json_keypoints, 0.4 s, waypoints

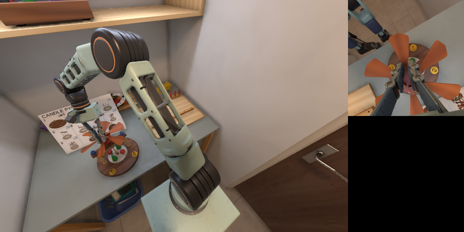R 447 246 270, -33 6 -94, 25 97 -2, 11. Base. Camera -13 93 789, 56 -35 -74, -53 -85 0
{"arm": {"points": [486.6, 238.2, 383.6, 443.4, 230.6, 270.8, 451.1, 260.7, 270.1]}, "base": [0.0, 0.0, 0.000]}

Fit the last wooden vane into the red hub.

{"arm": {"points": [486.6, 237.3, 383.6, 441.6, 223.4, 270.9, 453.1, 268.0, 270.2]}}
